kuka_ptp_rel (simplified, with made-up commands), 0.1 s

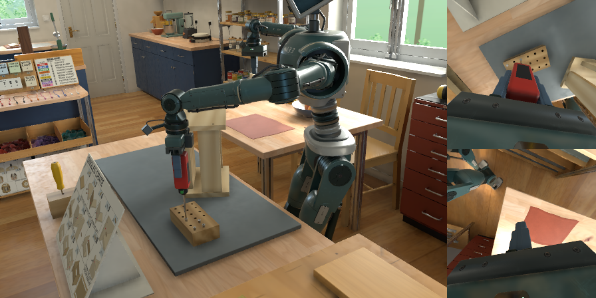R joints 82 114 -64 132 -74 102 -42, 221 -436 350, 0 0 -100, 88 -47 -1, 0. L joints 102 63 -112 83 -83 79 13, 496 426 236, 2 0 -100, -9 -100 0, 42. Torso joints 472. Base. Camera 328 1536 737, 3 -93 -37, -100 -1 -5

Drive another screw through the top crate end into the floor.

L: GRIP(31.9)
